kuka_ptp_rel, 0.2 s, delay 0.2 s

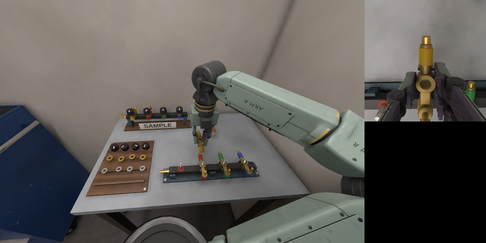R joints 101 110 -65 123 -60 98 43, 524 -190 109, 1 -1 -100, -25 -97 0, 22. Torso joints 587. Base. Camera 237 -25 469, 73 -23 -64, -30 -95 0

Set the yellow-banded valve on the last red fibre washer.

PTP_REL {A1 0.34, A2 1.01, A3 3.43, A4 5.00, A5 3.70, A6 -1.74, A7 5.10}
GRIP(14.8)
